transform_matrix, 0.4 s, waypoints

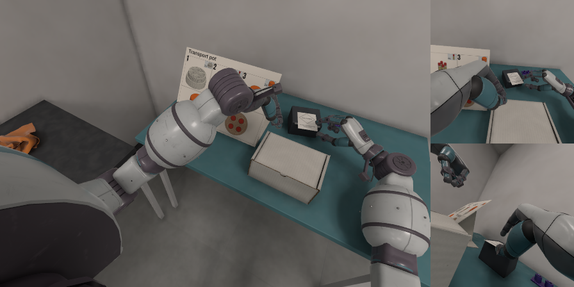R 794 -58 105, 33 77 -55, 38 42 82, 14, tips 21 35 153, 23 83 155, 9 55 93. L 630 88 215, 15 -55 -82, -96 -28 1, 0, tips 21 -50 153, 25 -67 155, 9 -54 85. Base. Head 29 50. Camera 121 37 674, 56 31 -77, 48 -88 0
right matrix: -0.866 0.378 0.327 0.794 0.476 0.423 0.771 -0.058 0.153 0.823 -0.547 0.105; gripper: 0.014; thumb: 0.021 0.035 0.153; index: 0.023 0.083 0.155; middle: 0.009 0.055 0.093
left matrix: 0.230 -0.961 0.151 0.630 -0.788 -0.275 -0.551 0.088 0.572 0.008 -0.820 0.215; gripper: 0.000; thumb: 0.021 -0.050 0.153; index: 0.025 -0.067 0.155; middle: 0.009 -0.054 0.085
base: 0.000 0.000 0.000
head: 0.503 0.881

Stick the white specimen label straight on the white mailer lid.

right matrix: -0.857 0.410 0.313 0.802 0.488 0.447 0.749 -0.033 0.167 0.795 -0.583 0.082; index: 0.023 0.083 0.156; middle: 0.009 0.054 0.093
left thumb: 0.022 -0.054 0.152; index: 0.026 -0.063 0.154
